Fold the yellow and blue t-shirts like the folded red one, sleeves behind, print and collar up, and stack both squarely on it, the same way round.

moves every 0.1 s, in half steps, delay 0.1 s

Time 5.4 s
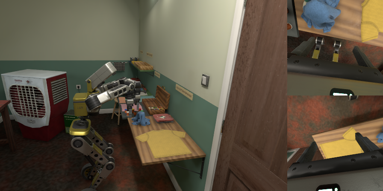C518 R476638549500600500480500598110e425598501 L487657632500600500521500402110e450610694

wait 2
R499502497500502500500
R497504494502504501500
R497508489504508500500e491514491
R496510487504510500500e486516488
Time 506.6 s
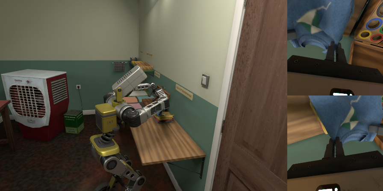C518 R560665658537585538466474590005e541620565 L554666687549587495486514598007e457627677

R529536504 L529536506
R527540505 L525538504
R523540503 L523540503
R519540503 L519542503
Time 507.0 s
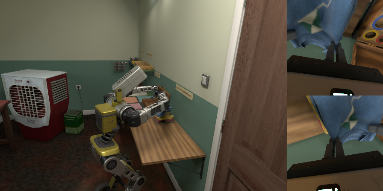C518 R568674659537585538466474590005e541626566 L561674688549587495485514598007e465632673

R515542501 L516542504
R512544502 L512542502
R511540501 L511538501
R506534501 L508534502
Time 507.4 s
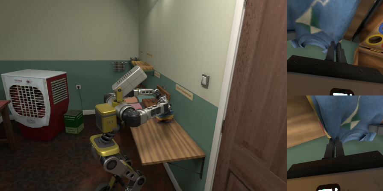C518 R571684659537585538466474590005e540631567 L564684689549587495485514598007e469636671

R504526500 L505526503
R503518499 L502518501
R503510499
L500502500
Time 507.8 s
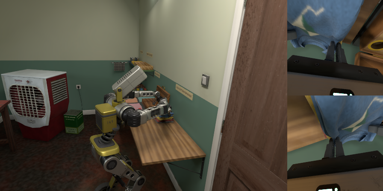C518 R572688659537584539466474590005e540633567 L565688689549587495485514598007e470638670

hold
hold
R498500499498498499506 L499500502500500500497
R498500499498500499514 L499502502500500500514
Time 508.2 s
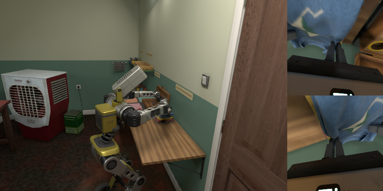C518 R572689659537584538466474590006e540634568 L565689689549587495485513598006e470638670

R501502498497502501503 L500502504502498501503
R502502496497502501497 L500502504504498500495
R501502494 L500502504
R501502494496502498504 L499502506502498501505
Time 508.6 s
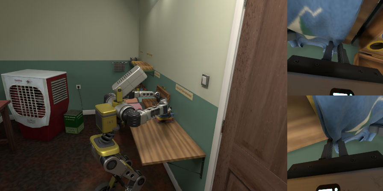C518 R572689659537585537466476591016e540634568 L565689690549587497484512598016e469638670

R502502492 L498502508504498502500
R501502489496502500500 L497502510506498501500
R505502487494502499500 L497502514506496501500
R505502487492504498500 L497502519506496501500
